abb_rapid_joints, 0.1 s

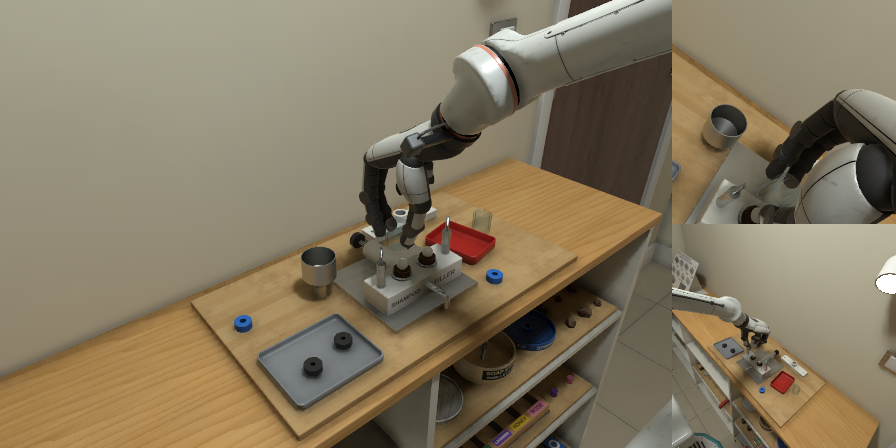R joints -4 -8 126 -12 28 0, 564 45 153, 1 0 -100, 100 0 1, 28, tips 22 41 177, 34 88 178, 9 92 178, -14 60 82, -31 58 74. Torso joints 504. Base. Camera 63 507 577, 70 -49 -52, -59 -81 -4
MoveAbsJ [-3.6,-8.4,126.3,-12.4,28.3,0.2], vmax, fine, tool0;
g_MoveTo 27.8;
Set_thumb [21.7,40.7,176.8];
Set_index [34.0,88.1,178.3];
Set_middle [8.6,91.5,177.9];
Set_ring [-14.1,59.5,81.8];
Set_little [-30.5,58.1,74.2];
Set_torso [503.6];
Set_base [0.0,0.0,0.0];

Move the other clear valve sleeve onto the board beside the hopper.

MoveAbsJ [-7.0,-5.5,120.9,-17.3,31.9,5.3], vmax, fine, tool0;
g_MoveTo 12.9;
Set_thumb [22.1,47.3,175.2];
Set_index [33.2,84.3,177.3];
Set_middle [8.5,88.9,177.0];
Set_ring [-14.3,59.9,81.6];
Set_little [-29.9,58.1,74.1];
